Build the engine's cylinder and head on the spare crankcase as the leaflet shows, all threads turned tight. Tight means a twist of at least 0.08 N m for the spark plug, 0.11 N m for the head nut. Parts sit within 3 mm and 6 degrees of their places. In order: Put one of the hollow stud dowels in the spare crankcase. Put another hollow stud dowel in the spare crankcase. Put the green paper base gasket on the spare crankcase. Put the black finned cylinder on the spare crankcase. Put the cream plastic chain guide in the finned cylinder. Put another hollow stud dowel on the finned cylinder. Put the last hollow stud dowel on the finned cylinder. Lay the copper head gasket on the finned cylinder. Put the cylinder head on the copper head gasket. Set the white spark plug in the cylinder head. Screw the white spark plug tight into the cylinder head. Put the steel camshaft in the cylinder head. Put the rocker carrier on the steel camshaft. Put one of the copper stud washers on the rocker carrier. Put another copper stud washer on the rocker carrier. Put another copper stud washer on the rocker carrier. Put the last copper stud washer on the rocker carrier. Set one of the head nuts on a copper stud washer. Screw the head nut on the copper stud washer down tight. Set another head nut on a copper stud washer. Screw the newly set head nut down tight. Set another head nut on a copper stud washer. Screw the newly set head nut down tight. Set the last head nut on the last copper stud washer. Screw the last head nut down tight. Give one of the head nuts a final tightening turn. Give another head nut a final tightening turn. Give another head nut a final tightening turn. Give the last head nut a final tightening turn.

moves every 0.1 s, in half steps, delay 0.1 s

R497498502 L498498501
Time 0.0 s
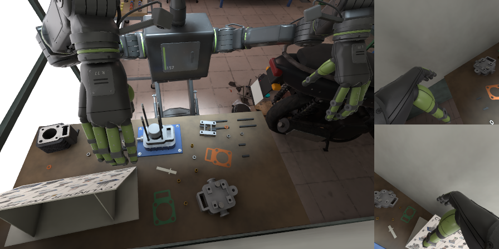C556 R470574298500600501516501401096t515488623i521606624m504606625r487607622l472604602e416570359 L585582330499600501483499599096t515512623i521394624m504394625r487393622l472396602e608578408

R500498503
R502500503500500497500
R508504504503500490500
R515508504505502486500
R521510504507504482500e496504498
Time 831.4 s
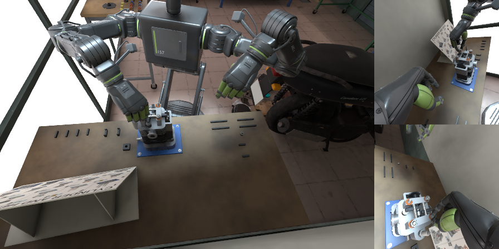C556 R462615338500600499578499438001t513535624i518558626m507545569r490541562l479541556e392590403 L528601353478596515556500583011t515472625i515435626m507457574r490460566l478461559e600604398

Rt502498500i500502500
Rt501495500i500504500
R500498503t499495500
Rt494498500i504502500
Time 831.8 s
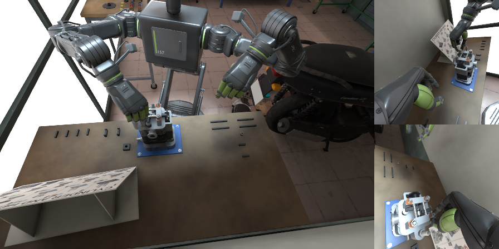C556 R462615338500600499578499438005t516533625i516561626m507545569r490541562l479541556e392590403 L528601353478596515556500583011t515472625i515435626m507457574r490460566l478461559e600604398

Rt490502500i509499500
Rt488505500i511496500
Rt492507499i507494499
Rt500509499i501492499
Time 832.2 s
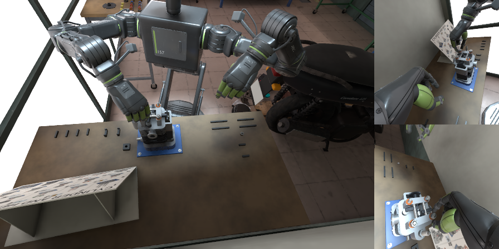C556 R462616338500600499578499438006t507532625i524561626m507545569r490541562l479541556e392590403 L528601353478596515556500583011t515472625i515435626m507457574r490460566l478461559e600604398

Rt508512498i496488497
Rt511513498i494486496
Rt511507499i495490497
hold
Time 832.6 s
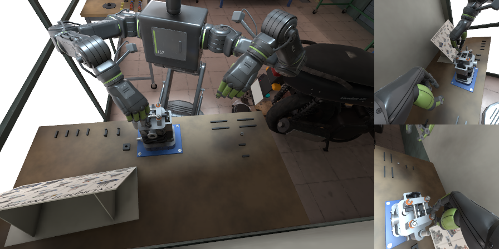C556 R462615338500600499578499438000t506540624i525555626m507545569r490541562l479541556e392590403 L528601353478596515556500583011t515472625i515435626m507457574r490460566l478461559e600604398

Rt511508498
Rt511509497i497489495
Rt510510496i496488495
Rt511512495i496487494
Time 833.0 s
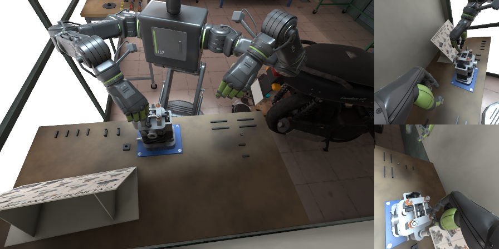C556 R462615338500600499578499438000t509538625i523557627m507545569r490541562l479541556e392590403 L528601353478596515556500583011t515472625i515435626m507457574r490460566l478461559e600604398

hold
Ri498486495
Ri500486495
Rt503499500i498501500
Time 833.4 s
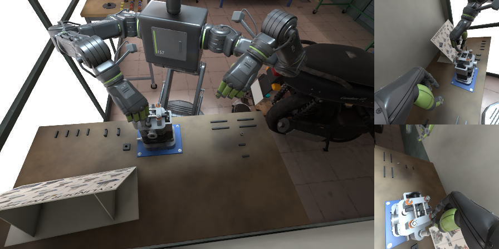C556 R462616338500600499578499438002t513535625i517558626m507545569r490541562l479541556e392590403 L528601353478596515556500583011t515472625i515435626m507457574r490460566l478461559e600604398

Rt502496500i500504500
Rt501495499
Rt497497499i503503499
Rt491500500i507500500
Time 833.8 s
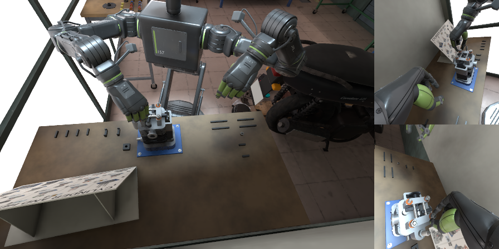C556 R462616338500600499578499438007t516532624i516561626m507545569r490541562l479541556e392590403 L528601353478596515556500583011t515472625i515435626m507457574r490460566l478461559e600604398

Rt488504500i510497500
Rt489506500i509495500
Rt497508500i504493499
Rt505511499i498490498
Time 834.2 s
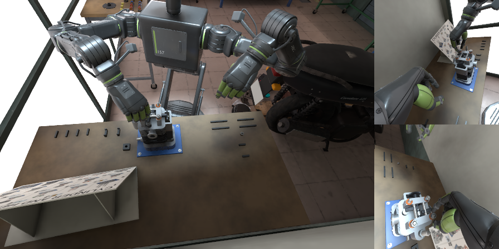C556 R462616338500600499578499438004t505533624i526560626m507545569r490541562l479541556e392590403 L528601353478596515556500583011t515472625i515435626m507457574r490460566l478461559e600604398

Rt510513498i494486496
Rt512508499i495489497
hold
Rt511508498i496490496
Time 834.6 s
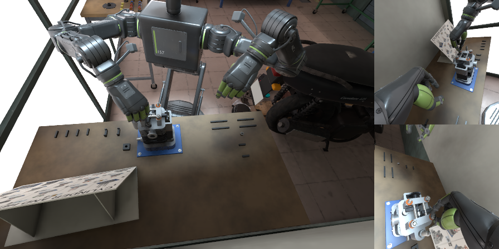C556 R462615338500600499578499438000t507539624i525555626m507545569r490541562l479541556e392590403 L528601353478596515556500583011t515472625i515435626m507457574r490460566l478461559e600604398

Rt510509497
Rt510510496i495489495
Rt510511496
Rt510512495i497487494
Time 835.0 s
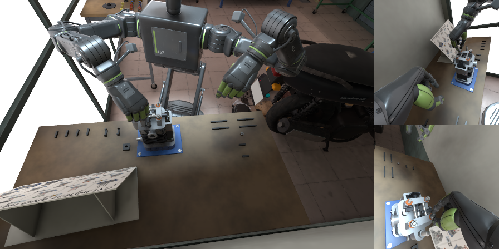C556 R462615338500600499578499438000t509537625i522557626m507545569r490541562l479541556e392590403 L528601353478596515556500583011t515472625i515435626m507457574r490460566l478461559e600604398

Rt509514495i498486495
hold
Rt503500500i498500500
Rt502497500i500503500
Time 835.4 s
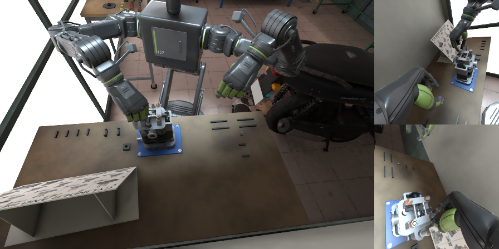C556 R462616338500600499578499438002t515535625i516559626m507545569r490541562l479541556e392590403 L528601353478596515556500583011t515472625i515435626m507457574r490460566l478461559e600604398

Rt501495499i499504499
Rt499497499i501503499
Rt493499500i505501500
Rt489503500i510498500
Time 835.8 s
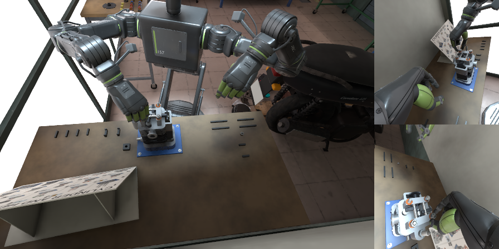C556 R462616338500600499578499438008t516531624i515562626m507545569r490541562l479541556e392590403 L528601353478596515556500583011t515472625i515435626m507457574r490460566l478461559e600604398

Rt488506500i511495500
Rt494507500i507494500
Rt502509500i500491499
Rt509512499i495487497
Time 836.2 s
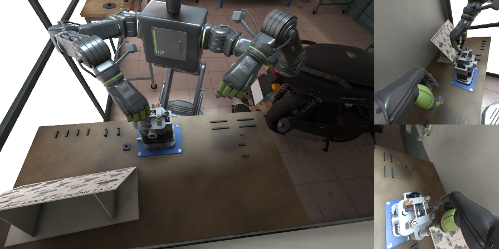C556 R462616338500600499578499438001t503535624i527558626m507545569r490541562l479541556e392590403 L528601353478596515556500583011t515472625i515435626m507457574r490460566l478461559e600604398

Rt511512497i494486495
Rt511507498i495490496
hold
Rt511508498i496490496
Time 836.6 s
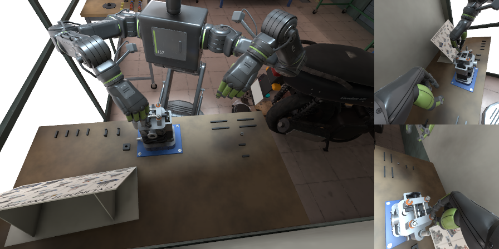C556 R462615338500600499578499438000t507539624i525555626m507545569r490541562l479541556e392590403 L528601353478596515556500583011t515472625i515435626m507457574r490460566l478461559e600604398

Rt511510497i496489495
Rt511511496i496488495
Ri496488494
Rt510513495
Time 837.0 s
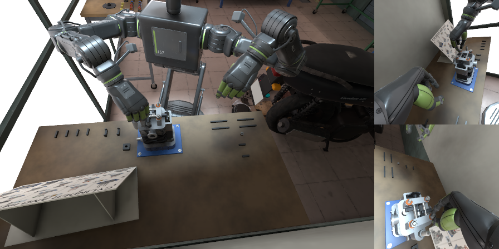C556 R462615338500600499578499438000t510536625i521557626m507545569r490541562l479541556e392590403 L528601353478596515556500583011t515472625i515435626m507457574r490460566l478461559e600604398

Ri498486495
hold
Rt502498500i498501500
Rt501496500i500504500
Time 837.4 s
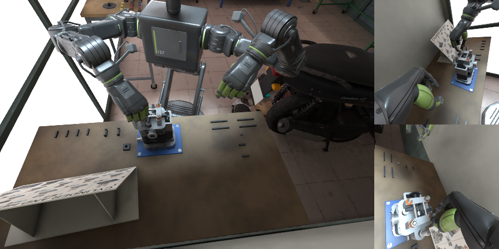C556 R462616338500600499578499438002t516535625i516559626m507545569r490541562l479541556e392590403 L528601353478596515556500583011t515472625i515435626m507457574r490460566l478461559e600604398

Rt500496500
Rt496498500i504502500
Rt490501500i508499500
Rt488504500i511496500
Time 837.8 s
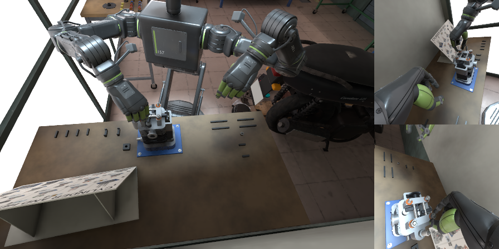C556 R462615338500600499578499438008t515531625i516562626m507545569r490541562l479541556e392590403 L528601353478596515556500583011t515472625i515435626m507457574r490460566l478461559e600604398

Rt491506499i508494499
Rt498508499i502493499
Rt506511498i497489497
Rt510513498i494487496
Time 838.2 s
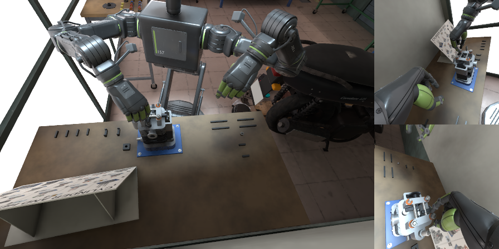C556 R462615338500600499578499438000t504536624i527557626m507545569r490541562l479541556e392590403 L528601353478596515556500583011t515472625i515435626m507457574r490460566l478461559e600604398

Rt511507499i495490497
hold
Rt511508498i496490496
R497500502
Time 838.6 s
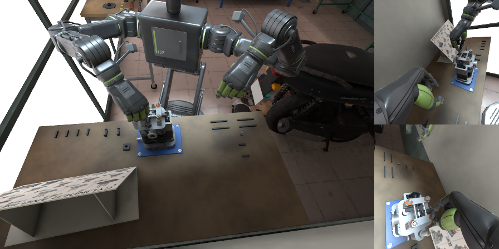C556 R462615338500600498578499438000t507539624i524556626m507545569r490541562l479541556e392590403 L528601353478596515556500583011t515472625i515435626m507457574r490460566l478461559e600604398

Rt510510496i496488495
Rt510512496
Rt510513495i497487494
hold
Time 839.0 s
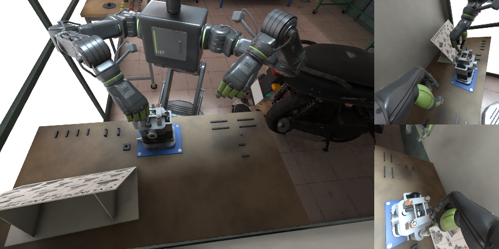C556 R462615338500600499578499438000t510536624i520558626m507545569r490541562l479541556e392590403 L528601353478596515556500583011t515472625i515435626m507457574r490460566l478461559e600604398

Ri499486495
Rt503499500i498500500
Rt502496500i499503500
Rt502495500i500504500
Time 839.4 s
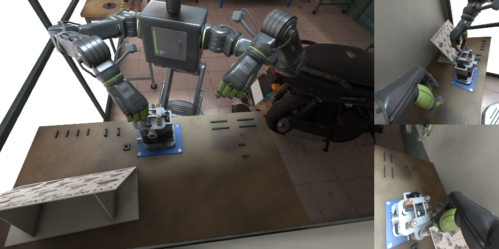C556 R462616338500600499578499438002t515535625i516559626m507545569r490541562l479541556e392590403 L528601353478596515556500583011t515472625i515435626m507457574r490460566l478461559e600604398

Rt498497499i502503499
Rt493499500i507501500
Rt489503500i510497500
Rt489506500i510494500
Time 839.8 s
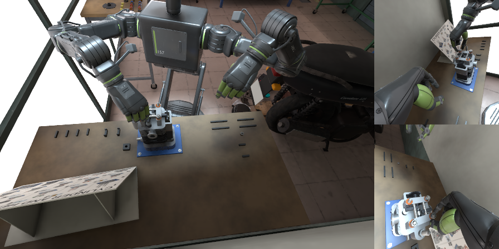C556 R462616338500600499578499438008t513530624i518563626m507545569r490541562l479541556e392590403 L528601353478596515556500583011t515472625i515435626m507457574r490460566l478461559e600604398

Rt495507499i505493499
Rt503510499i499490498
Rt509513498i494487496
Rt510512498i494486496
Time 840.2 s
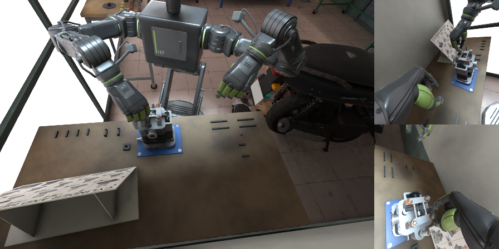C556 R462616338500600499578499438000t505538624i527556625m507545569r490541562l479541556e392590403 L528601353478596515556500583011t515472625i515435626m507457574r490460566l478461559e600604398

Rt510507499i495490497
Rt511507498
Rt511508498
Rt511510497i496489495
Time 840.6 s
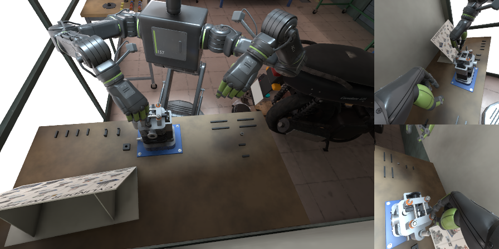C556 R462615338500600499578499438000t508538624i524556627m507545569r490541562l479541556e392590403 L528601353478596515556500583011t515472625i515435626m507457574r490460566l478461559e600604398

Rt511511496i496488494
Rt510512495i496487494
Rt509513495
Rt508514495
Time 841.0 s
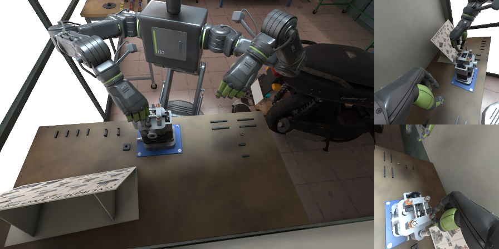C556 R462616338500600499578499438001t512536625i520558626m507545569r490541562l479541556e392590403 L528601353478596515556500583011t515472625i515435626m507457574r490460566l478461559e600604398

Ri500486495
Rt503498500i498502500
Rt502495500i498505500
Rt500495500
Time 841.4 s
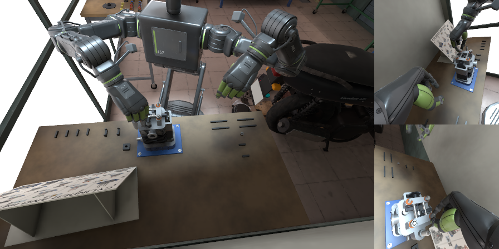C556 R462616338500600499578499438003t515534625i516559626m507545569r490541562l479541556e392590403 L528601353478596515556500583011t515472625i515435626m507457574r490460566l478461559e600604398

Rt495498500i504502500
Rt490502500i509498500
Rt488505500i511495500
Rt492506499i508494499
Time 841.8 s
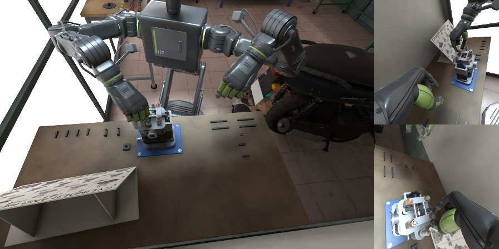C556 R462616338500600499578499438008t511531625i520563626m507545569r490541562l479541556e392590403 L528601353478596515556500583011t515472625i515435626m507457574r490460566l478461559e600604398

Rt500508499i501492498
Rt507512498i495488497
Rt511513498i494486496
Rt511507499i495490497
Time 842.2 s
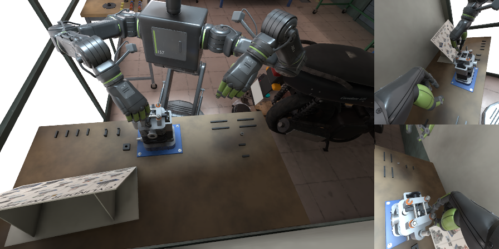C556 R462616338500600499578499438000t506539624i526556625m507545569r490541562l479541556e392590403 L528601353478596515556500583011t515472625i515435626m507457574r490460566l478461559e600604398

hold
Rt511508498i496490496
Rt510510497
Rt510511496i497488495
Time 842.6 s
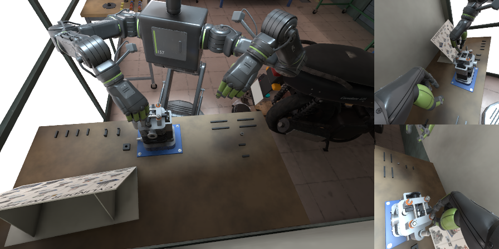C556 R462615338500600499578499438000t509537625i523557626m507545569r490541562l479541556e392590403 L528601353478596515556500583011t515472625i515435626m507457574r490460566l478461559e600604398

Ri496487494
Rt509513495
hold
Ri501486495
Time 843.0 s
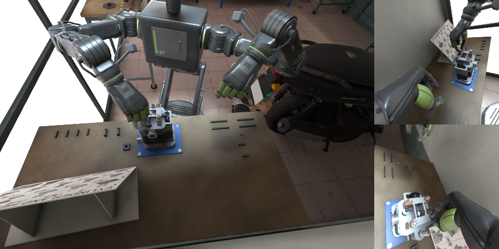C556 R462616338500600499578499438001t513535625i517558626m507545569r490541562l479541556e392590403 L528601353478596515556500583011t515472625i515435626m507457574r490460566l478461559e600604398

Rt502499499i499501500
Rt502496500i499504500
Rt501495500i499504500
Rt497497500i502502500
